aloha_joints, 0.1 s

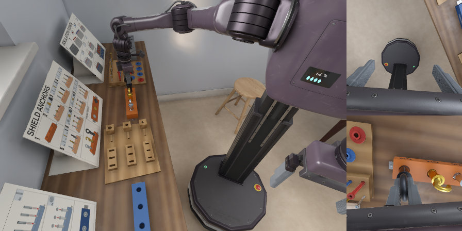R joints 118 134 -113 47 -75 -12 49, -58 -732 113, 0 -1 -100, 69 73 0, 11. L joints 152 -1 -131 115 -27 42 -154, 375 -19 384, 0 0 -100, 0 -100 0, 110. Torso joints 825. Base. Camera 593 -226 730, -63 -22 -75, -39 92 5
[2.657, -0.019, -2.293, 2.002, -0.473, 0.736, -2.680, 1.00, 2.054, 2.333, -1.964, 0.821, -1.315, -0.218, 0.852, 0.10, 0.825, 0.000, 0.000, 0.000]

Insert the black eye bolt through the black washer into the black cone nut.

[2.658, -0.019, -2.292, 2.000, -0.473, 0.738, -2.680, 1.00, 2.048, 2.327, -1.977, 0.813, -1.311, -0.195, 1.150, 0.47, 0.824, 0.000, 0.000, 0.000]
